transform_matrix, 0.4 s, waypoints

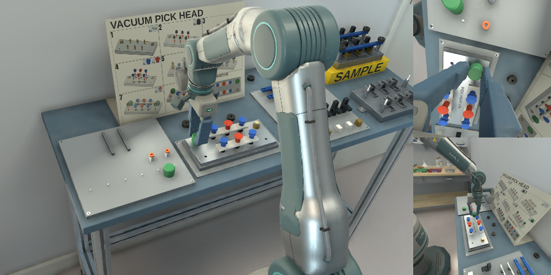R 569 -84 43, -1 0 -100, 99 -12 -1, 28. Camera -151 403 824, 60 -44 -67, -51 -86 11
matrix: 0.123 0.992 -0.011 0.569 0.992 -0.123 -0.005 -0.084 -0.006 -0.011 -1.000 0.043; gripper: 0.028

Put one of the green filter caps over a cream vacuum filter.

matrix: 0.746 0.665 -0.009 0.566 0.665 -0.746 -0.005 -0.093 -0.010 -0.003 -1.000 0.041; gripper: 0.018
